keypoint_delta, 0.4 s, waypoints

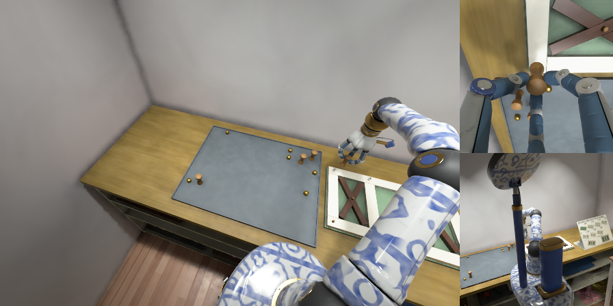R 498 640 498, -1 100 0, -76 -1 -65, 23, tips 0 -19 146, 18 9 146, -17 9 146. Base. Camera 773, 0 78 63, 100 0 0

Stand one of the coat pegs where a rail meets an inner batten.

R501500500488500491510501510t500510496i489493494m512491493 B500413500
